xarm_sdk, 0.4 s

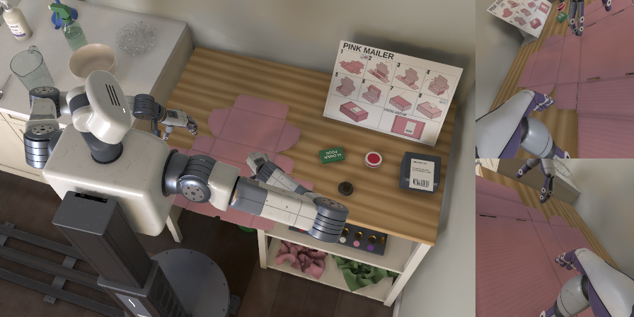R 349 -286 838, 8 3 -100, 82 57 8, 96, tips 15 -12 123, 21 106 124, 4 106 125, -13 107 122, -28 104 102. L 443 28 855, -1 9 -100, -53 85 8, 96, tips 15 12 123, 21 -106 124, 4 -106 125, -13 -107 122, -28 -104 102. Base. Camera -503 -559 2399, 49 19 -85, 26 -96 -7
right.set_servo_cartesian([349.4, -285.6, 837.8, 175.3, 1.0, 124.7])
right.set_gripper_position(850)
right.move_thumb(14.8, -12.0, 123.0)
right.move_index(21.1, 105.7, 124.2)
right.move_middle(4.0, 106.3, 125.3)
right.move_ring(-12.5, 106.7, 121.6)
right.move_little(-28.1, 104.4, 102.2)
left.set_servo_cartesian([442.8, 28.5, 854.7, 175.4, 2.1, -148.2])
left.set_gripper_position(850)
left.move_thumb(15.3, 12.4, 122.9)
left.move_index(21.1, -105.7, 124.2)
left.move_middle(4.0, -106.2, 125.3)
left.move_ring(-12.5, -106.9, 121.6)
left.move_little(-28.1, -104.4, 102.2)
base.move(0.0, 0.0, 0.0)

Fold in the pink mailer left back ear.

right.set_servo_cartesian([296.7, -232.7, 834.5, 179.0, 0.0, 133.4])
right.move_thumb(14.9, -12.2, 123.6)
right.move_ring(-12.6, 106.7, 121.6)
left.set_servo_cartesian([426.2, 59.7, 857.1, 167.1, 0.2, -159.8])
left.move_thumb(15.0, 12.3, 123.3)
left.move_index(21.1, -105.6, 124.2)
